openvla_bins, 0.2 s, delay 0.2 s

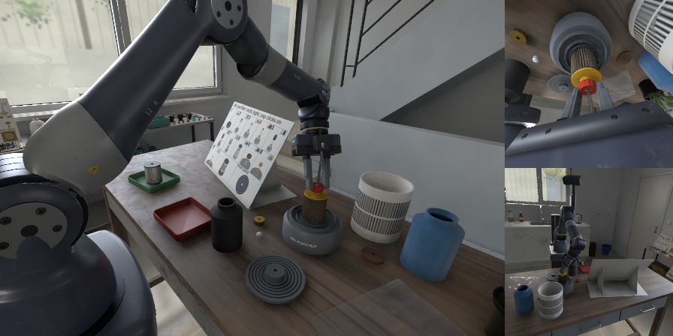R 160 40 616, 4 100 -8, 99 -3 12, 30. Base. Camera 438, 3 -92 -40

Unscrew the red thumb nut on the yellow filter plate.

129 129 128 131 64 101 0 128 128 128
